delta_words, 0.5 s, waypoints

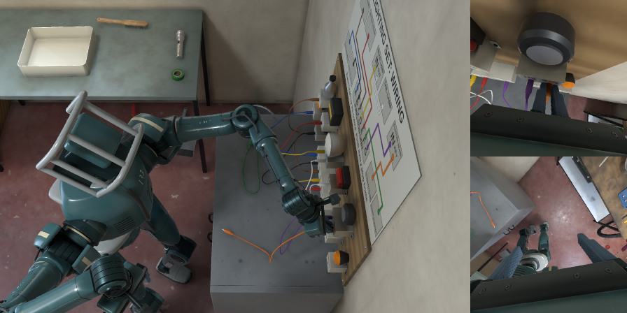R -257 1081 265, 0 100 0, -47 0 -88, 110. L 271 1271 530, 56 83 -1, -3 1 -100, 10. Base. Camera 2421, -1 85 52, 100 1 0

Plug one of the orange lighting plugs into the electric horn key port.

R right 2 down 1 near 1 tipaway 0 L left 1 tipnear 1 tipright 1 open 15 B501500500
